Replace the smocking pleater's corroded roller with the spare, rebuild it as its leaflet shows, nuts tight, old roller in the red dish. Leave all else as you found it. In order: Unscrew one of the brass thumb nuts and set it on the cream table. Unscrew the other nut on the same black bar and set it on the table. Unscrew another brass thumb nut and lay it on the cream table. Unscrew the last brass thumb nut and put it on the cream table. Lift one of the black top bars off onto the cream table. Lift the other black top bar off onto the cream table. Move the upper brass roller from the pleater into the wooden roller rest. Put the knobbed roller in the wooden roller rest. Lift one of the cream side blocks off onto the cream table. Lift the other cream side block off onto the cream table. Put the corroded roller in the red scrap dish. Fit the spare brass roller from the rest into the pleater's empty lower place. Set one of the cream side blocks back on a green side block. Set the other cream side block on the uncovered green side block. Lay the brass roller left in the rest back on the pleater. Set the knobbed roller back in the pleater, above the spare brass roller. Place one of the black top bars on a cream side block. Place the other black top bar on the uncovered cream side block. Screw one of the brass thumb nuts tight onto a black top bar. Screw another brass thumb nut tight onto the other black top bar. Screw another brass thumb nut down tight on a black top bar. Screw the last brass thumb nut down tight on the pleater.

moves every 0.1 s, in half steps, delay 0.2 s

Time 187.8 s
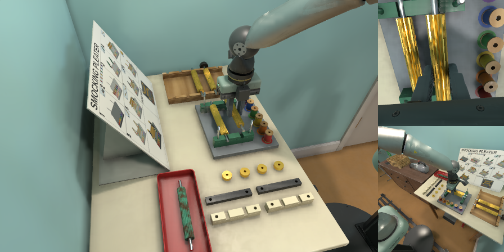C545 R532640396500600500598500522021e599529363

R500520500
R500516500
R500514500
R500508500
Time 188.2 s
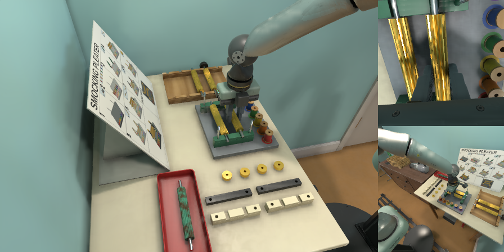C545 R532644396500600500598500522021e597531363

R500502500
hold
hold
R500500500500500500514
hold
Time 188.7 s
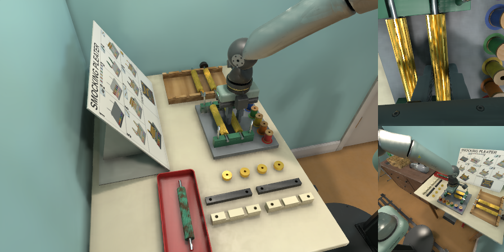C545 R532646396500600500598500522021e596532363

hold
hold
R500492500
R500476500
R500460500
